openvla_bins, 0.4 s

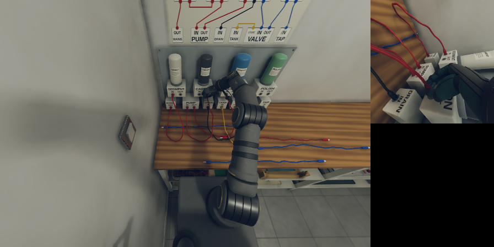R 148 -180 819, 3 22 97, -100 -6 4, 8, tips 12 31 103, 20 51 106, 6 51 105. Base. Head 0 52. Camera 1538, 0 -62 -79

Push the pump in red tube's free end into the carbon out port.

127 133 125 131 126 126 27 125 108 137 131 142 133 129 137 132 128 128 128 128 128
